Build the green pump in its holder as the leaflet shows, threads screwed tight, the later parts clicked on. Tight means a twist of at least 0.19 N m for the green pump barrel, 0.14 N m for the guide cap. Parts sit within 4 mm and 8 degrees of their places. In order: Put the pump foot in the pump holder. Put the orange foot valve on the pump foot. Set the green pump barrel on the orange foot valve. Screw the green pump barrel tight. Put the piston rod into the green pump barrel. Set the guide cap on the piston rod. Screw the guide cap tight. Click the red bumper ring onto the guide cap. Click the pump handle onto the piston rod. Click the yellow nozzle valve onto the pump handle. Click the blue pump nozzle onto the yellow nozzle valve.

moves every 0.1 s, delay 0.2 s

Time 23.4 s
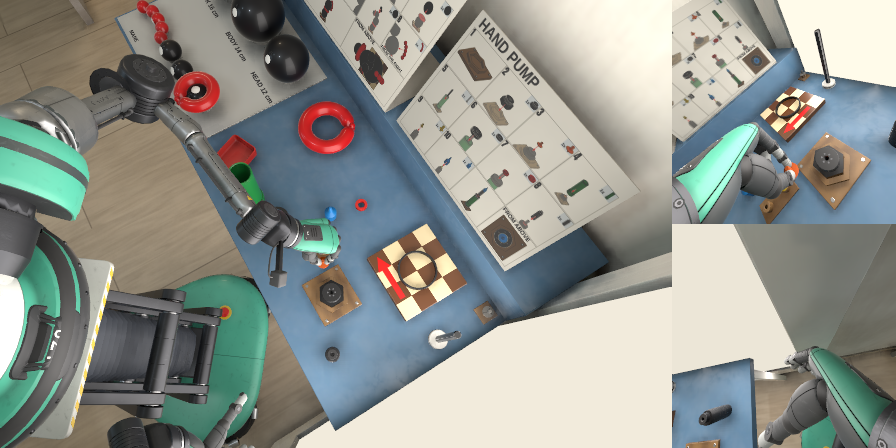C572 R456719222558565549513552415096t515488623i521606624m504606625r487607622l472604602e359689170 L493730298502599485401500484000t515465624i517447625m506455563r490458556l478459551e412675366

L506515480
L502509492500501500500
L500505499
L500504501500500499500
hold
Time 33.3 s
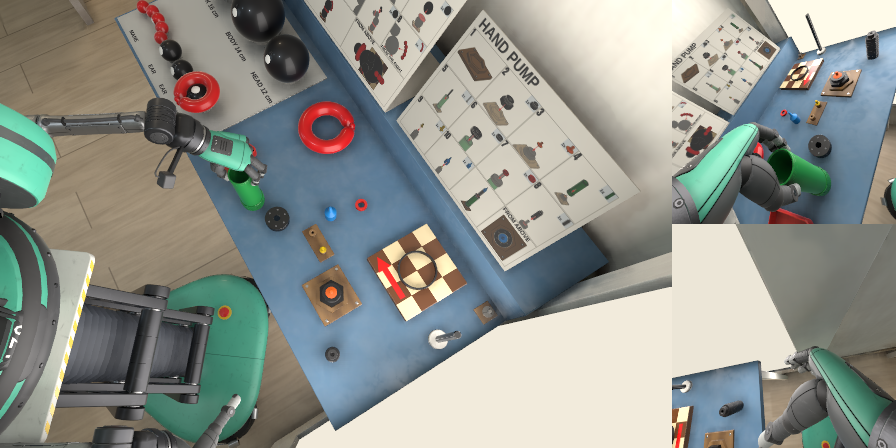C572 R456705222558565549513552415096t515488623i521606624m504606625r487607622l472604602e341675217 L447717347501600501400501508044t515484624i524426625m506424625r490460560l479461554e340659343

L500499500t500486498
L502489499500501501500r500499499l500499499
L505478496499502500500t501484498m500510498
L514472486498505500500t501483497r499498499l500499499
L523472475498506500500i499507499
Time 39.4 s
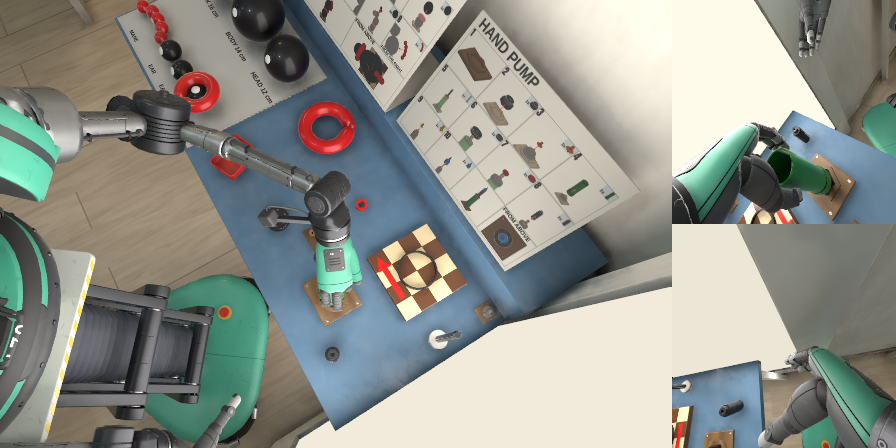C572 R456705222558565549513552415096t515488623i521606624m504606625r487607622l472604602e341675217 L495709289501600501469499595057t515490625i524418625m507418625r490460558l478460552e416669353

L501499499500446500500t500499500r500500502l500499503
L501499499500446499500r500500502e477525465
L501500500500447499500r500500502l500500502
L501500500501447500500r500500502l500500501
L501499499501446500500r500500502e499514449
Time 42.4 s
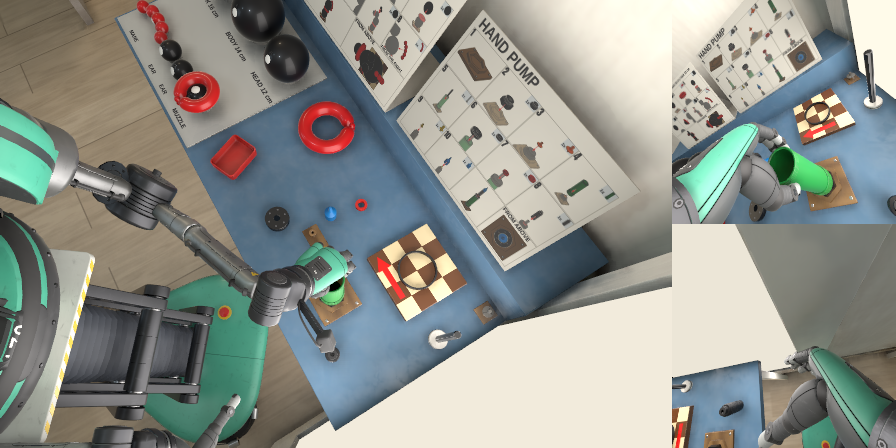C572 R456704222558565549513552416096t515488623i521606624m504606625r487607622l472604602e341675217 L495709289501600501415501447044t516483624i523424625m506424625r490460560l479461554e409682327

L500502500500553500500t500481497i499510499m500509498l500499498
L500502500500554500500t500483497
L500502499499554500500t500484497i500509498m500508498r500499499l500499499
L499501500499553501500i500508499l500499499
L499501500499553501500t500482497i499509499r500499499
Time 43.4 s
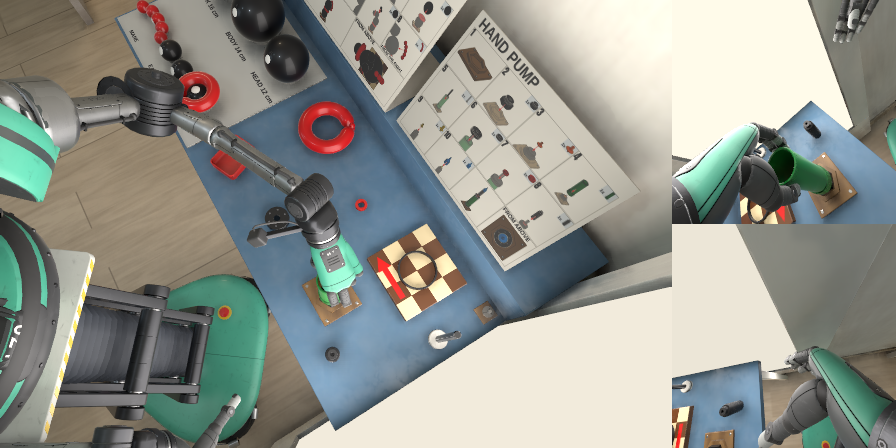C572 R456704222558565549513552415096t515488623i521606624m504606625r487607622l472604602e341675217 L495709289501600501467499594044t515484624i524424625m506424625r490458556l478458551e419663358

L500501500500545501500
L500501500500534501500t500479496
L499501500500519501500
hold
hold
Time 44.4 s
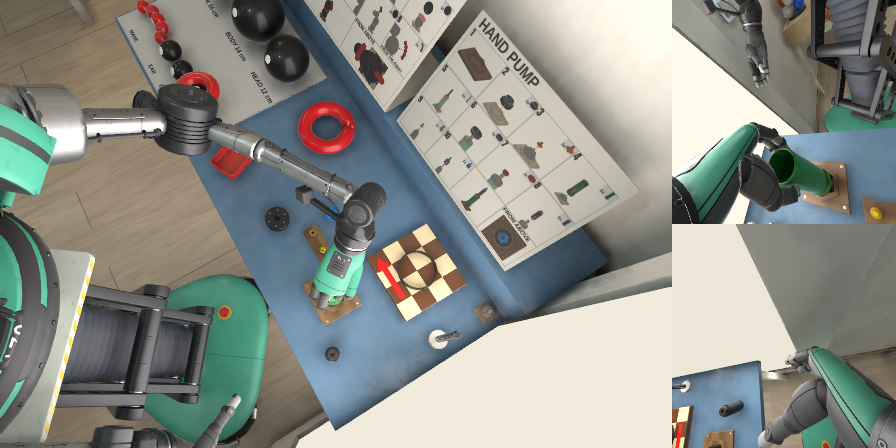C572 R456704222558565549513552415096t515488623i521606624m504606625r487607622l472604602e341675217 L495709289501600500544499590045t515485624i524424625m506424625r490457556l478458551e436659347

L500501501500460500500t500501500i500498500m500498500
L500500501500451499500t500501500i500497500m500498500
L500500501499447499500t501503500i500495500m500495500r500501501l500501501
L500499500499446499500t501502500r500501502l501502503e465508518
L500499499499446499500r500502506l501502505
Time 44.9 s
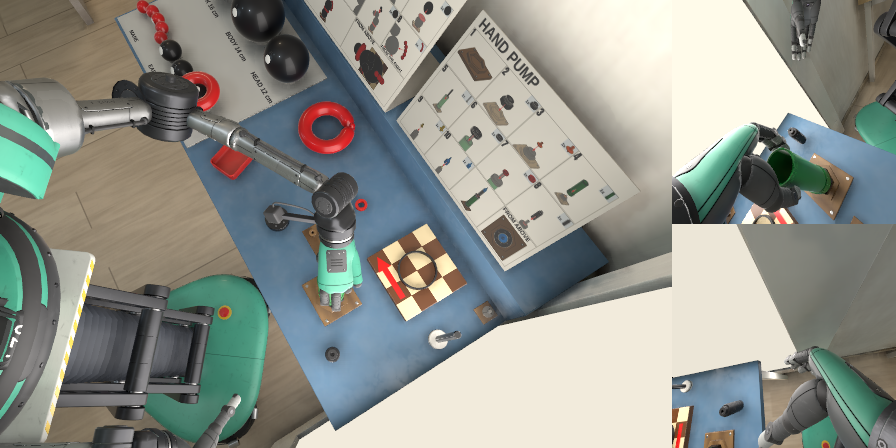C572 R456704222558565549513552415096t515488623i521606624m504606625r487607622l472604602e341675217 L495709289500600501477499597052t514488624i524420625m506420625r490457556l478459551e423662357

L501499499499446499500r500501504
L501499499500446499500r500501507e476524484
L501499499500445499500l500500502
L501499500500445499500r500501503
L501499500501445499500r500500502l500500502
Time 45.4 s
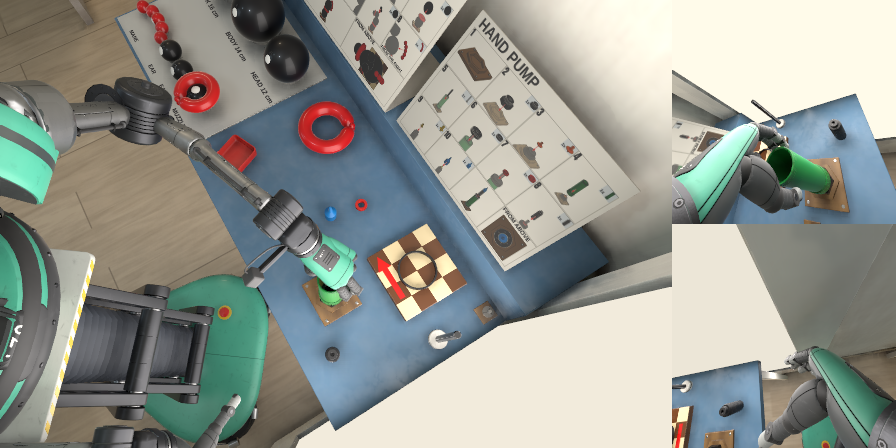C572 R456705222558565549513552415096t515488623i521606624m504606625r487607622l472604602e341675217 L495709289500600500411500547056t515489624i524418625m506418625r491459563l479461556e412668357

L501499500501445500500l500500502
L501499499501446500500
L500499500501446500500
L499499500501446500500e516505445
L500498500501446500500
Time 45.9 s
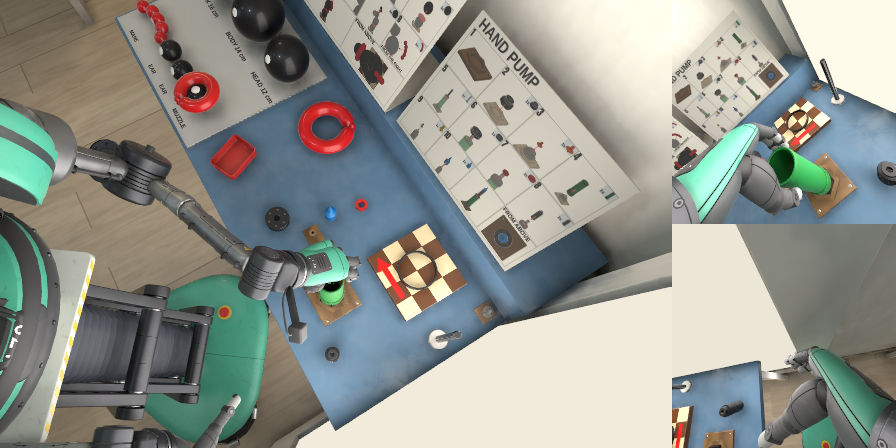C572 R456704222558565549513552415096t515488623i521606624m504606625r487607622l472604602e341675217 L495710289500600499416500446056t515489624i524418625m506418625r491459566l478461559e409682327

L500499500501447500500
L500499499501455500500e514491448
L499499499501466500500e506490449
L499499499501481501500
hold
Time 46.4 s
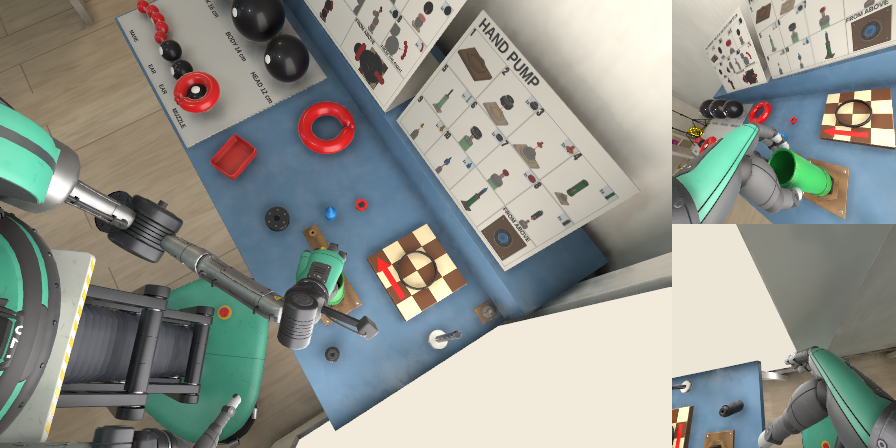C572 R457704222558565549512552415096t515488623i521606624m504606625r487607622l472604602e341675217 L495710290502600499478500402056t515489624i524418625m506418625r491459566l478461559e416681306

hold
hold
L500500500500499500500t500497500i500503500m500503500e498500495
L500500499500498500500t500495500i500505500m500505500e498499493
Lt500495500i500505500m500505500
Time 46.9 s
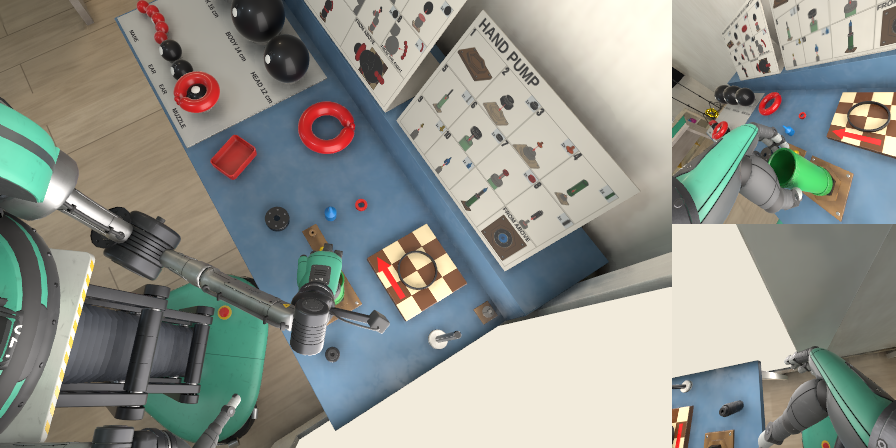C572 R456705222558565549513552415096t515488623i521606624m504606625r487607622l472604602e341675217 L495710290501600500489500401056t515489624i524418625m506418625r491459566l478461559e416679298

Lt500496500i500505500m500505500
Lt500499500i500501500m500501500
L500500500500502500500t501488498i499505499m500505498r500500498l501500499
L500500500500512500500t502475495i499511498m500510497r500500497l501500497e499505520
L500500500500525500500t502468492i498515497m500514496e498509540
L500500501500539500500t502470492i499516497r499500497l501500497
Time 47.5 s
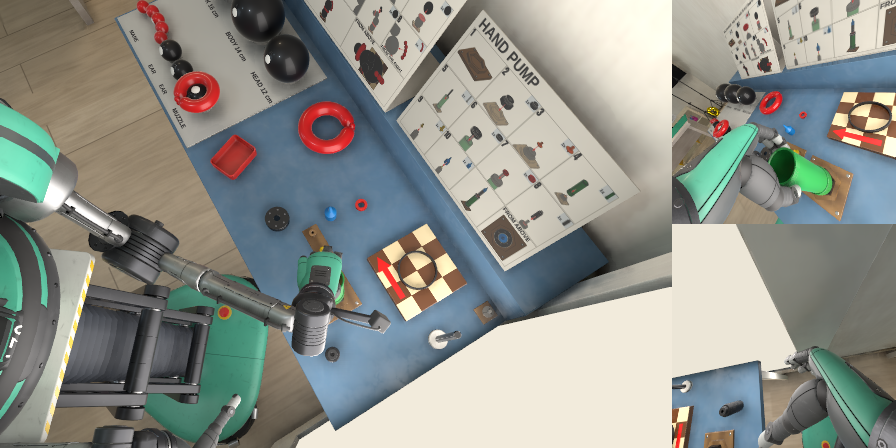C572 R456705222558565549513552415096t515488623i521606624m504606625r487607622l472604602e341675217 L495710289501600500489500401045t516484624i524423625m506424625r491459565l479461558e415679299

L500501501500549500500t501470492i498517497m500515496r499500497e484509552
L500501500500553500500t501472493m500514496r500500497l500500498
L500501500500554500500t501474494i498515498m500513497r500500497l500500498e480501549
L500501499500554500500t501477495i499513498m500511497l500500498
L500501499500554500500t500480496i499511498m500509498r500499497l500499498
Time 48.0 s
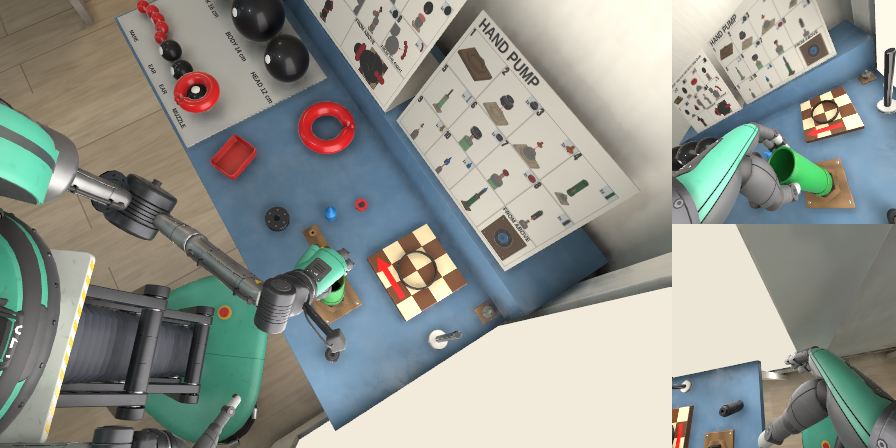C572 R456704222558565549513552416096t515488623i521606624m504606625r487607622l472604602e341675217 L495709289501600500423501436044t516483624i524423625m506425625r490460561l479461554e408683324

L500502500500554500500t500483497i499510498m500508498
L500502500499554500500t500485498i499509499m500507499r500499498l500499499
L500501500499554500500t500486498i499508499l500499499
L499501500499554501500t500483497i499509499r500499499
L499501500499554501500t500482497m501508498l500499499
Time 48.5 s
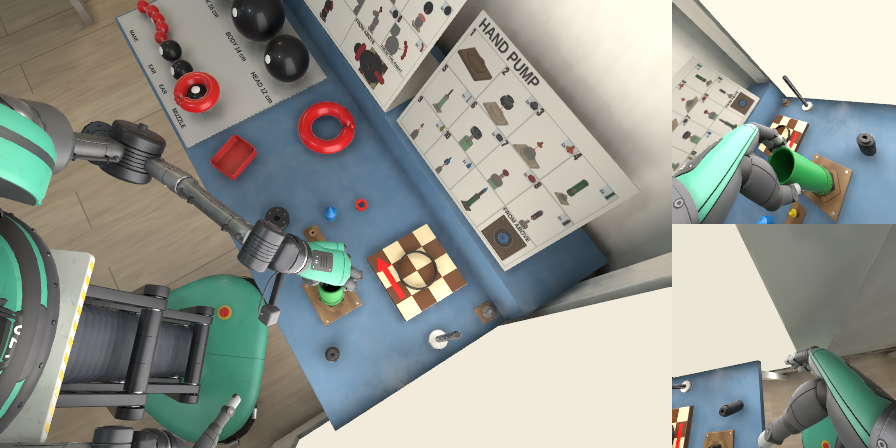C572 R456704222558565549513552415096t515488623i521606624m504606625r487607622l472604602e341675217 L495709289501600501403501526045t515484624i524423625m506424625r490459557l478460552e408675349

L500502500499554501500t501481497i499510499r499499499
L500502500499554500500
L500501501499554500500
L499501500500554501500m500508498
L499501500500553501500
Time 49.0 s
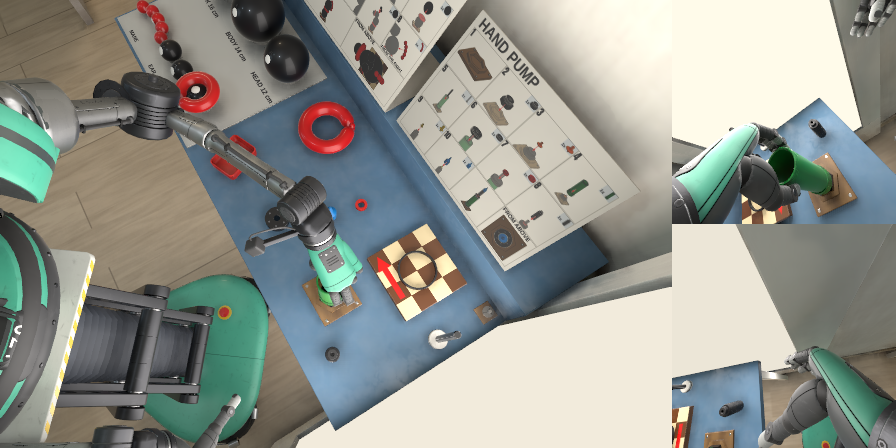C572 R456704222558565549513552415096t515488623i521606624m504606625r487607622l472604602e341675217 L495709288501600501465500594044t515484624i524424626m506425625r490458556l478458551e421663357

L499501500500545501500
L500501500500535501500t501482497
L500501500500520501500
hold
hold
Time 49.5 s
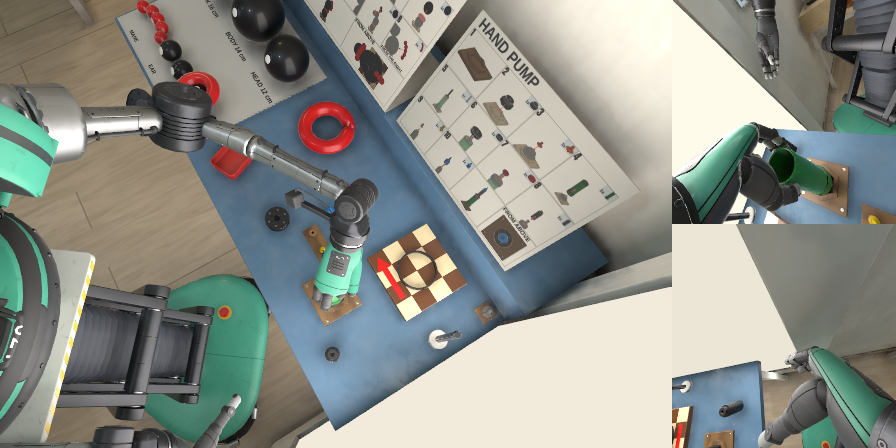C572 R456705222558565549512552415096t515488623i521606624m504606625r487607622l472604602e341675217 L495710288501600500539500592044t515484624i524424626m506425625r489458556l478458551e435659347

hold
L500501500501501500500t500491499i499505499m500504499
L500500500501500500500t500501500i500501500m500501500
L500500500500489500500i500499500m500499500
L500500500500475500500t500501500i500498500m500498500
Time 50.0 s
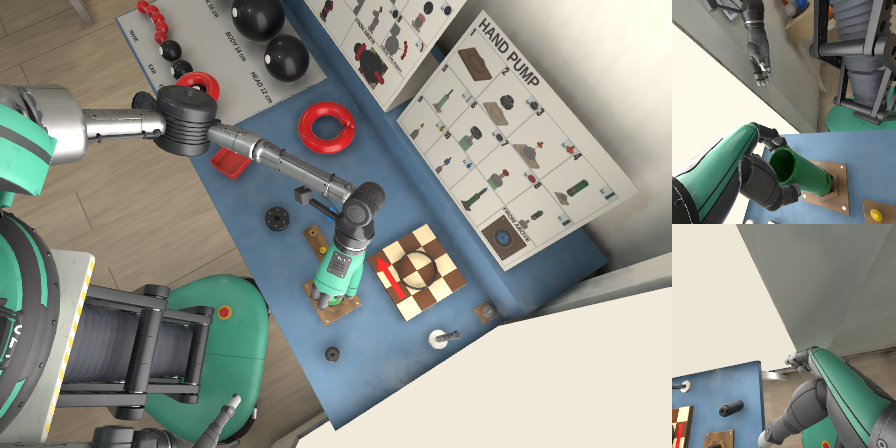C572 R456704222558565549513552415096t515488623i521606624m504606625r487607622l472604602e341675217 L495710289501600500542500591045t515485624i524423625m506425625r489458556l478458551e436659346

L499500500500461500500t500501500i500497500m500497500
L500500500500451499500t500502500i500497500m500497500
L500500500499447499500t500503500i500496500m500495500r500501502l500501503
L500499500499446499500t500502500r500502506e465509516
L500499500499446499500m500498500l501502506
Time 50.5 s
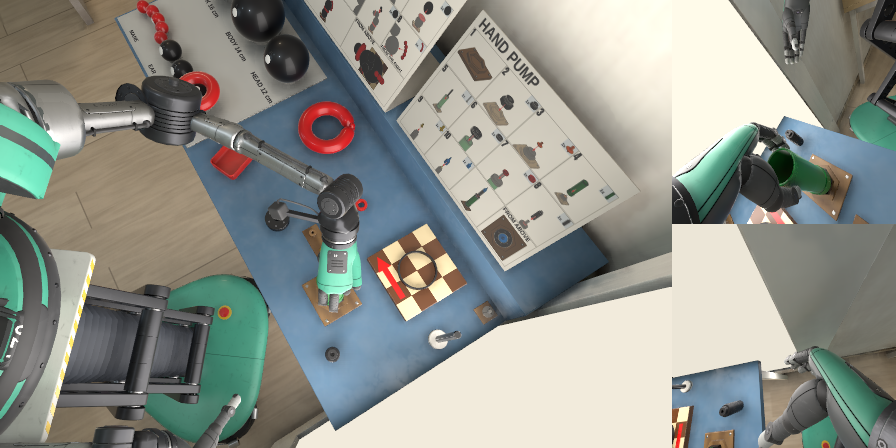C572 R456704222558565549513552415096t515488623i521606624m504606625r487607622l472604602e341675217 L495710289500600501484499599052t515488624i524420626m506421625r489458556l478458551e422663357

L500499499500446499500l501501504e472518495
L501499499500446499500r500500502l500500503
L501499499500446499500r500500502l500500502
L502499500500445499500
L501499500501445499500r500500502
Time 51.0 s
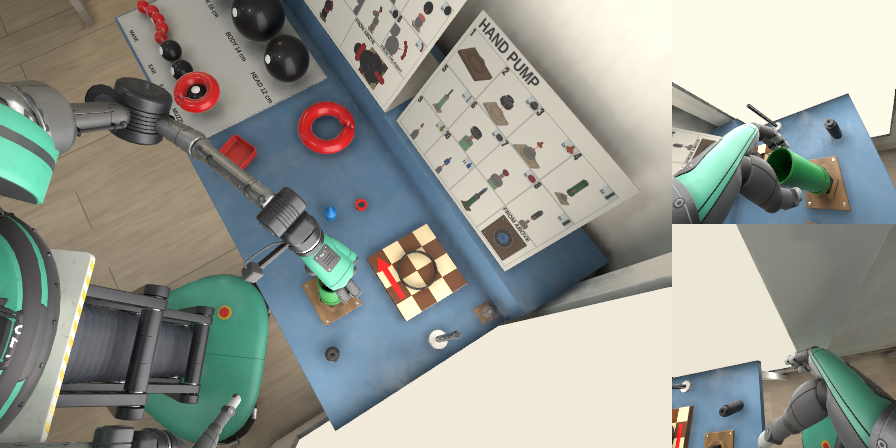C572 R456705222558565549513552415096t515488623i521606624m504606625r487607622l472604602e341675217 L495710289500600500411500545056t515489624i524418626m506418625r490460563l478460557e409672352

L501499500501446499500r500500502l501500501
L500500500501446500500
L500499499501446500500l501500501e515508449
L500499499501446500500e523501454
L500499500501446500500
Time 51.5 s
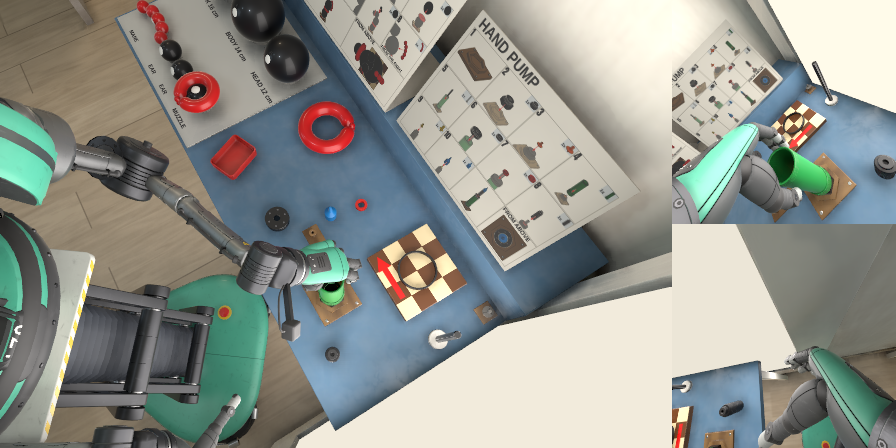C572 R456704222558565549513552415096t515488623i521606624m504606625r487607622l472604602e341675217 L495710289501600499412500453056t515489624i524418626m506418625r490460566l479461559e409682327

L500499500501447500500
L500498499501455500500e512493444
L499498499501466501500e503492444
L498500499500481501500
hold
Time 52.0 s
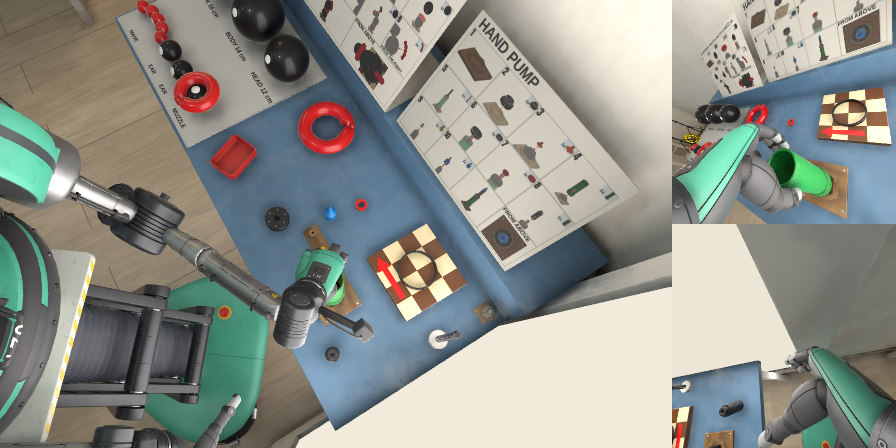C572 R457705222558566549512552415096t515488623i521606624m504606625r487607622l472604602e341675217 L496710290502600500474500403056t515489624i524417626m506418625r490459566l479461559e416681307

hold
hold
L500499499500499501500t500495500i500505500m500505500e499498495
Le499498493
L500499499500499500500t500495500i500505500m500505500
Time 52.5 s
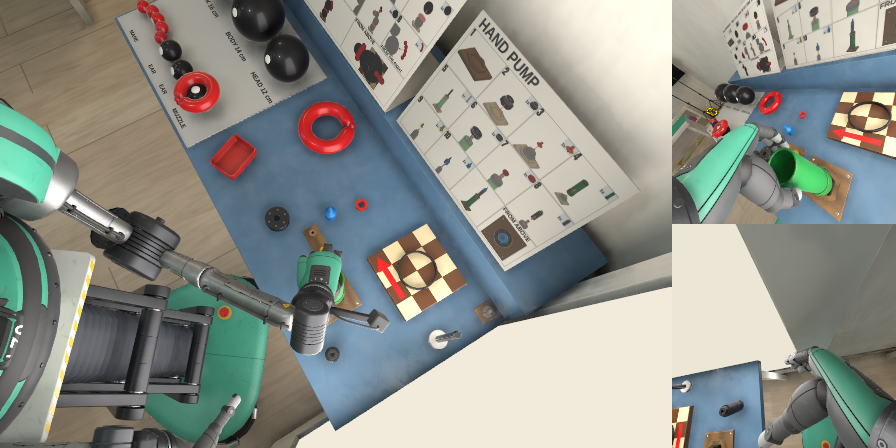C572 R456704222558565549513552415096t515488623i521606624m504606625r487607622l472604602e341675217 L495710290501600500491500400056t515489624i524418626m506418625r490459566l479461559e416679297

Lt500496500i500505500m500504500
Lt500494499i499503499m500503499
L500500500500502500500t501482497i499508499m500507498r500500498l500500498
L500500500501512500500t502471493i498513497m500512496r500500497e499505520
L500500500501525500500t503469492i499515497m500514496l501500497e498508540
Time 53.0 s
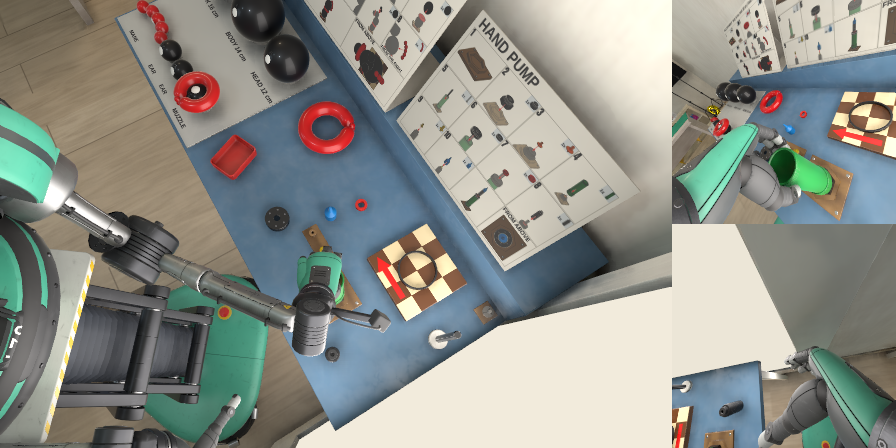C572 R456705222558565549513552415096t515488623i521606624m504606625r487607622l472604602e341675217 L495710290501600500492500400046t515485624i524423625m506423625r490459566l479461559e416679296

L500501501500539500500t503469492i498517497m500516496r500500497
L500501501500548500500t502471493m500515496r500500497l501499498e484509551
L500502500500553500500t502474494i498515498m500514497l500500498
L500502500500554501500t502477495i499512498m500511497r500500497l500500498e480502549
L501502499500554501500t501480496i499510498m500509498l500500498
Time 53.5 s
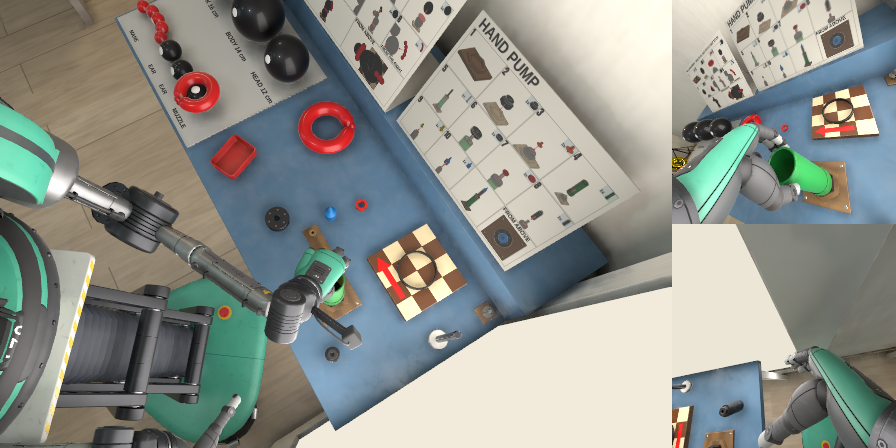C572 R456705222558565549513552416096t515488623i521606624m504606625r487607622l472604602e341675217 L495710289501600500438501422044t515483624i524424625m506424625r490460561l479460555e410683319

L501502499500554500500t501484497i499509498m500508498r500499497l500499498
L500502500499554500500t500486498i499508499m500507499l500499498
L499502500499554500500i499507499r500499498e503478554
L499502500499554500500t501482497i499509499m500508498r500499499l500499499
L499502500499554500500t501480497m500509498r500499499l500499499
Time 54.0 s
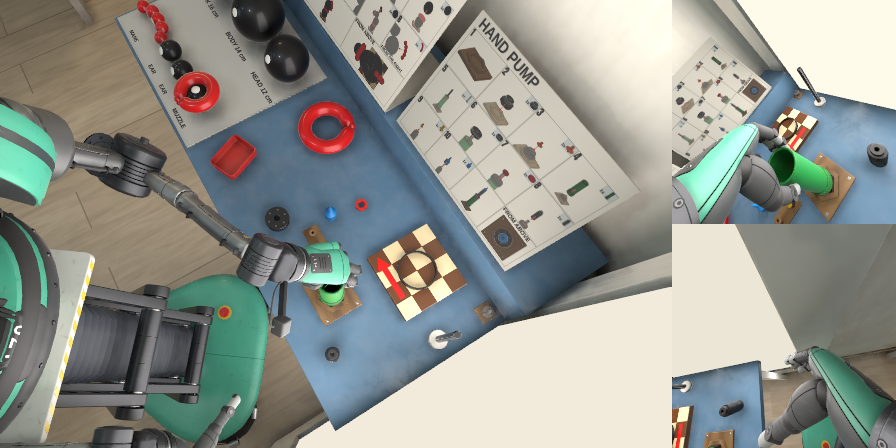C572 R456704222558565549513552416096t515488623i521606624m504606625r487607622l472604602e341675217 L495710289500600501400500506045t515484624i524424625m506424625r490459557l478459552e406677345

L500502500499554501500i499510499r500499499
L500502500500554501500t501480496r500499499
L500502500499554501500e528483503
L500502500499554501500
L499502500499554501500t501481497
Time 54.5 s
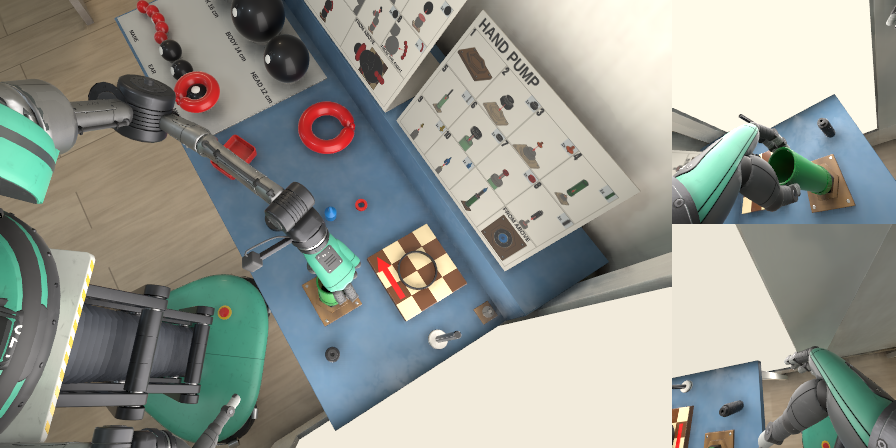C572 R456704222558565549513552415096t515488623i521606624m504606625r487607622l472604602e341675217 L495710288501600501439499579044t515484624i524424626m506424625r490458556l478458551e415666358

L499502500500552501500
L499501500500545501500
L500501500500535501500t501482497i499509498m500508498
L500501500500520501500
hold
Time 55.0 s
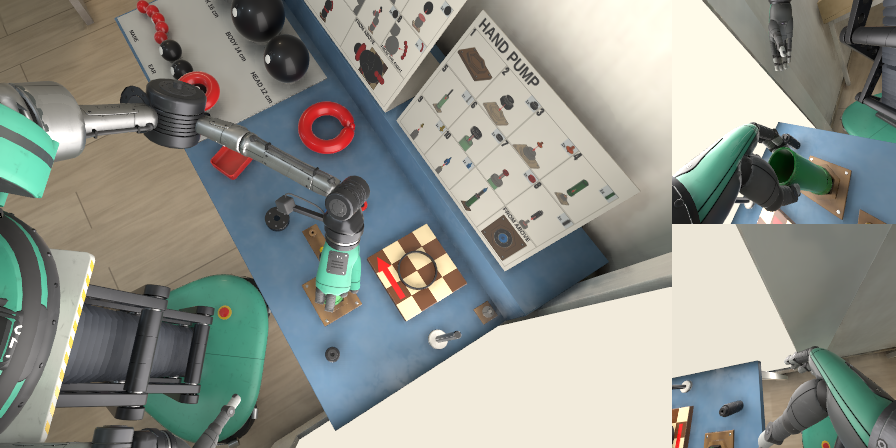C572 R456705222558565549512552415096t515488623i521606624m504606625r487607622l472604602e341675217 L495710289501600500529500596044t515484624i524424626m506424625r490457556l478458551e434660348

L499501500
Lt501480497i499510499m500509498
Lt501485497i499507499m500507498
L500501500500501500500t500495500i500503500m500502500
L500501500500500500500t500501500i500499500m500499500
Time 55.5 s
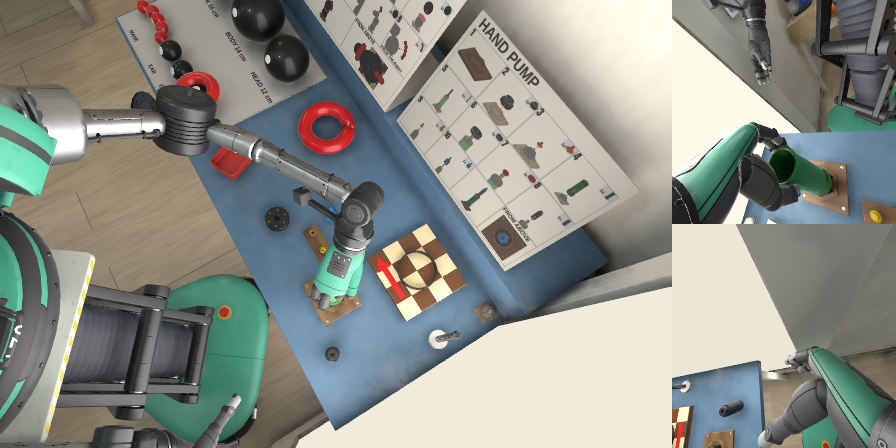C572 R456704222558565549513552415096t515488623i521606624m504606625r487607622l472604602e341675217 L495710289500600500540500592044t515484624i524424625m506424625r490457556l478458551e435660347

L500501500500489500500t500501500
L500501500500475500500t500501500i500498500m500498500
L500500500500461500500t500502500i500497500m500497500
L500499500500452499500t500504500i500495500m500495500r500501501l500501501
L500499500500447499500t500503500r500503503l500500503
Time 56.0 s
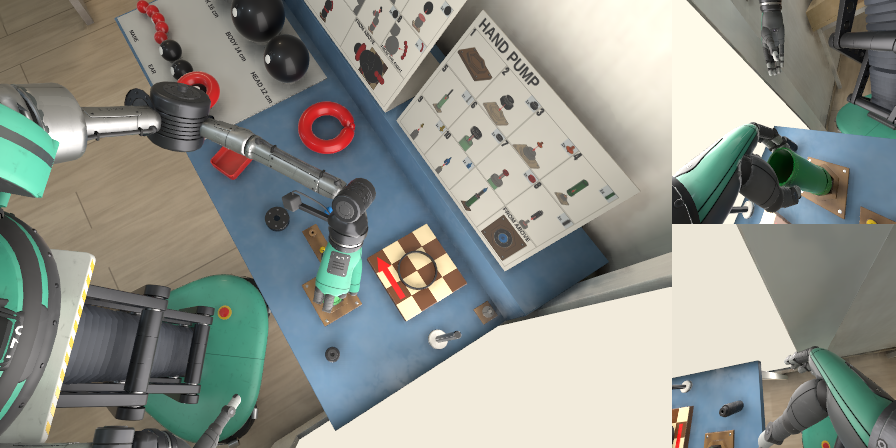C572 R457705222558565549513552416096t515488623i521606624m504606625r487607622l472604602e341675217 L495710289500600501510499599050t515487624i524422625m506422625r490457556l478458551e429662352

L500499500499446499500t500501500r500502506l501502505
L500499500499446499500l500501503e469513506
L500499499499446499500r500500503l501502505
L501500499500446499500r500500502
L502499500500446499500r500500502
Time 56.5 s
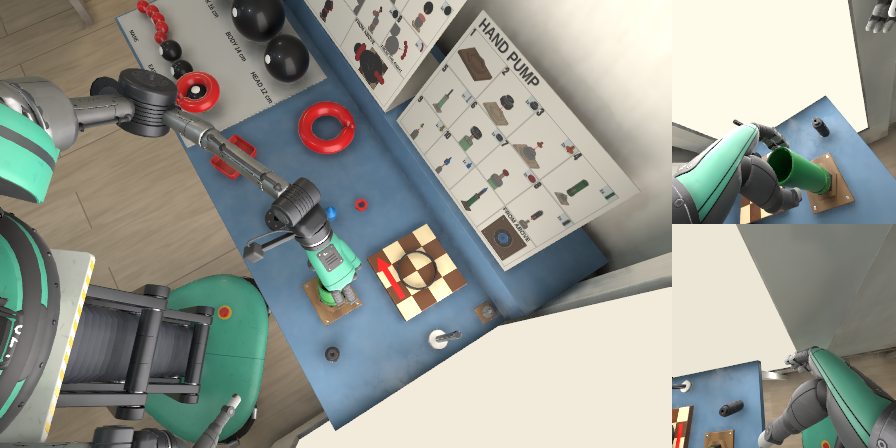C572 R456705222558565549513552415096t515488623i521606624m504606625r487607622l472604602e341675217 L495710289500600500426500567056t515489624i524418625m506418625r490460562l478460556e413667358

L502499500501446499500r500500502
L501499500501446499500r500500502l500500501
L500500500501446500500r500500502
L500500500501445500500
L500499499501446500500e515508447
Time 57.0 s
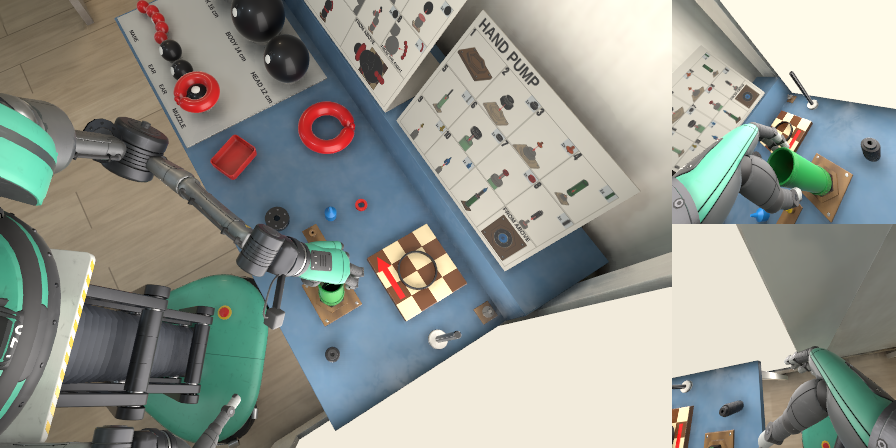C572 R456704222558565549513552415096t515488623i521606624m504606625r487607622l472604602e341675217 L495710289501600499402500478056t515489624i524418625m506418625r490460565l479461559e407680338

L500499499501446500500e522500453
L500499500501446500500
L500499500501447501500
L500498500501456501500e512493443
L499498499501466501500e503492444
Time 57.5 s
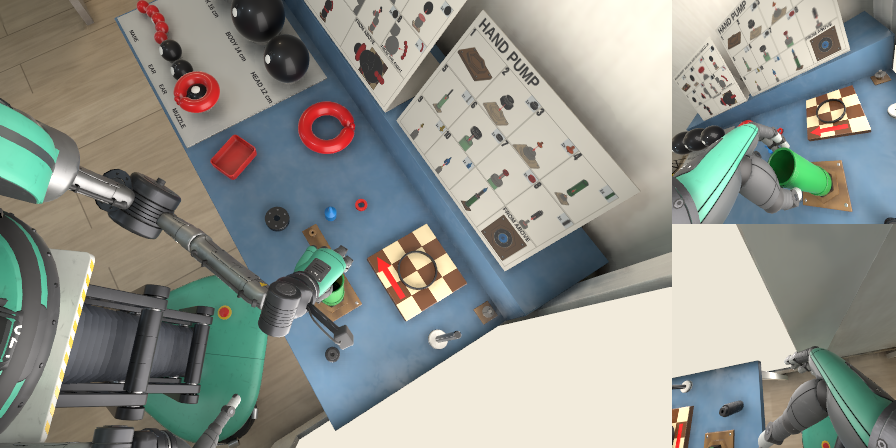C572 R456704222558565549513552415096t515488623i521606624m504606625r487607622l472604602e341675217 L495710290502600499453500412056t515489624i524418625m506418625r490460566l479461560e413682317

L498500498501481501500
hold
hold
L500500500500500500500
hold
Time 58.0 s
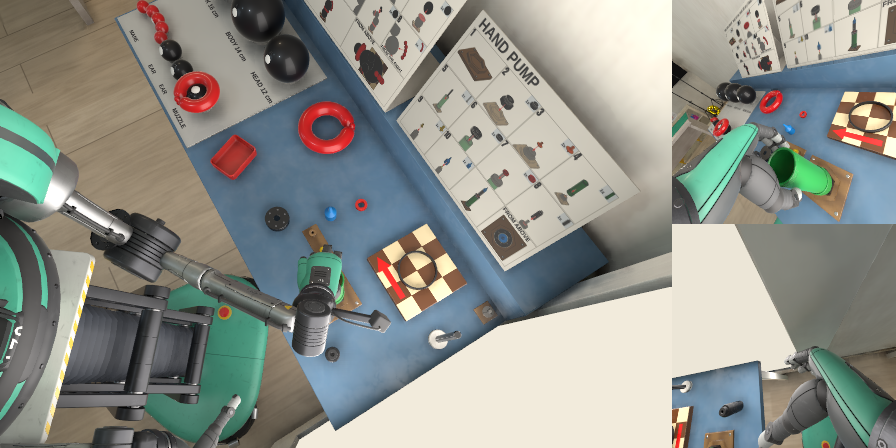C572 R456704222558565549513552415096t515488623i521606624m504606625r487607622l472604602e341675217 L495710290501600500492500400056t515489624i524418625m506418625r490460566l479461560e416679298

Lt500497500i499503500m500503500
L499499499500499500500t500495500i499505500m500505500e498499495
L499499500500498500500i500505500e499498494
Lt500496500i500505500m500505500e500499496
Lt500499500i500501500m501500500
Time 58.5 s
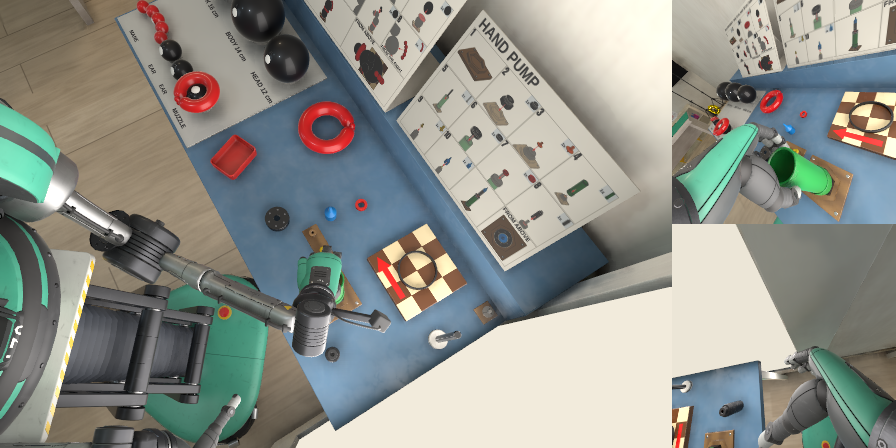C572 R456704222558565549513552415096t515488623i521606624m504606625r487607622l472604602e341675217 L495710290501600500493500400049t515486624i524422625m506422625r490460566l479461560e416679296

Lt501487498i499505499m500505498r500500499l500500499
L500500500500502500500t502475495i499510498m500510497r500500497l501500497
L501500500500513500500t503468492i499515497m499514496e499505519
L501500500500525500500m500514496r500500497l501499497e498508539
L500501501500539500500i498517497m500516496r500500497l501500497
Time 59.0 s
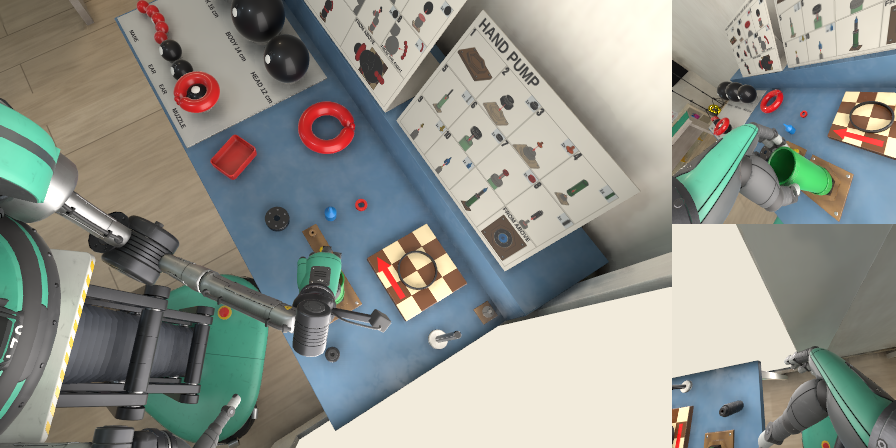C572 R456705222558565549513552416096t515488623i521606624m504606625r487607622l472604602e341675217 L495710289501600500487500401044t515483624i524423625m506424625r490460563l479461557e416679299

L500501501500548501500t502471493m500515496r500500497l500500498e483509551
L499501500500553501500t502473494i499515498m500514497r500500497l500500498
L500502499500554500500t501476495i499512498m500511497r500499497l500500498e479503549
L500502499500554500500t501479496i499511498m500509498l500499498
L500502499500554500500t500483497i499509498m500508498l500499498
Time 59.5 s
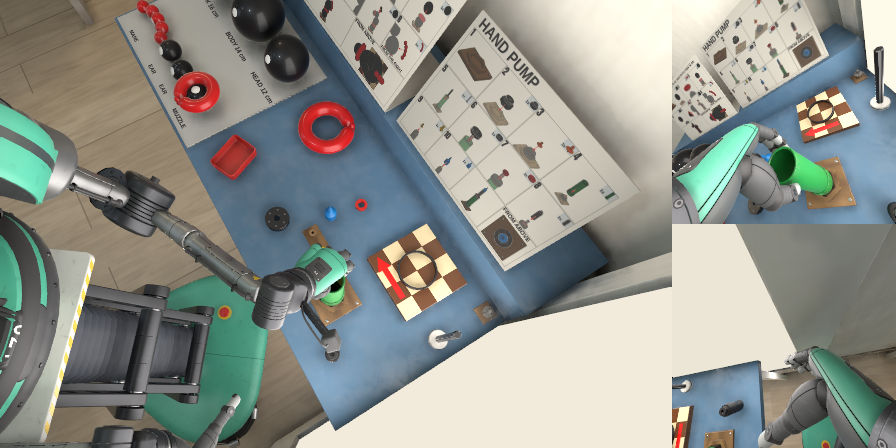C572 R456704222558565549513552416096t515488623i521606624m504606625r487607622l472604602e341675217 L495710289500600500425500434044t516483624i524424625m506424625r491460559l479461554e410683319

L500502500500554500500t500485498i499508499m500507499r499499498
L500502500499554500500t500485498l500499499e503478554
L500502500499554501500t500482497i499509499m500508498r499499499
L499502500499554501500t501480497r500498499l500499499
L499502500499553501500i500510499
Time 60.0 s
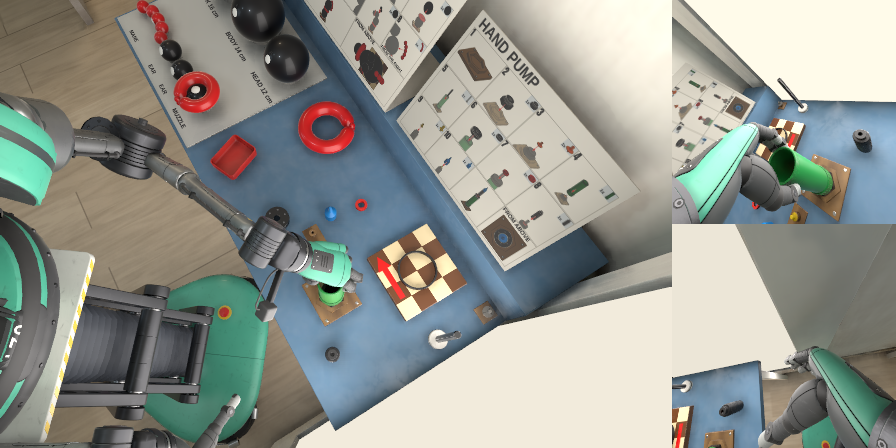C572 R456704222558565549513552415096t515488623i521606624m504606625r487607622l472604602e341675217 L495710289501600501403501523045t515484624i523424625m506424625r490459556l478459551e406678344

L500502500499553501500t501480496m500509498
L500502500499554501500
L500502501499554501500e530489493
L499502501499554501500
L499502500499553501500t500481496m500508498
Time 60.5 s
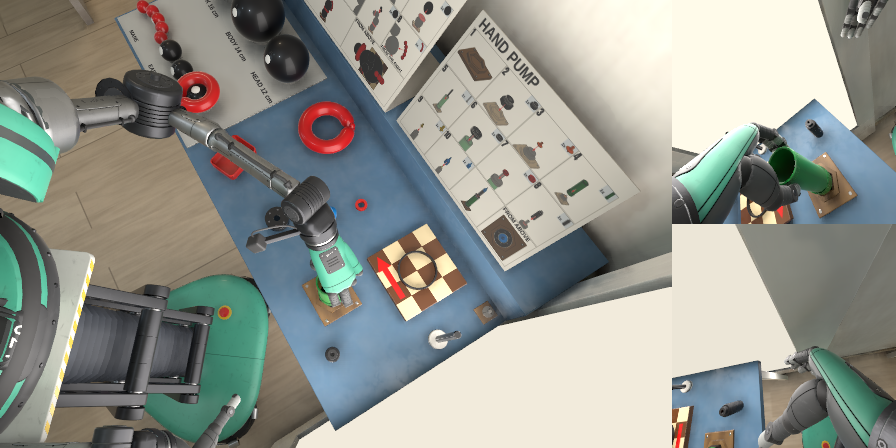C572 R456704222558565549513552415096t515488623i521606624m504606625r487607622l472604602e341675217 L495710289501600501470499595044t515484624i524424626m506424625r490457556l478458551e421663357

L499501500500545501500
L499501500500534501500
L499501500500520501500
hold
hold
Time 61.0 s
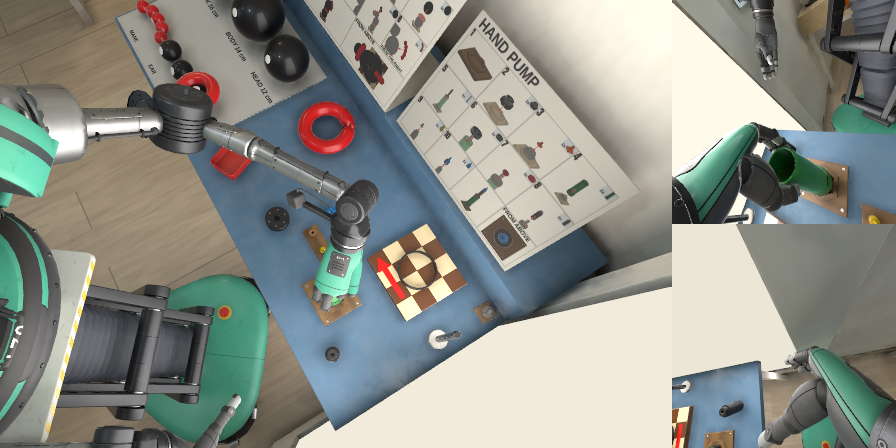C572 R457705222558565549513552415096t515488623i521606624m504606625r487607622l472604602e341675217 L495710288501600500537500593044t515484624i524424626m506424625r490457556l478458551e434660347

L500501500
Lt501485498i499507499m500506499
L500501500501501500500t500495500i500502500m500502500
L500501500501500500500t500501500i500499500m500499500
L500501500500489500500t500501500i500499500m500499500
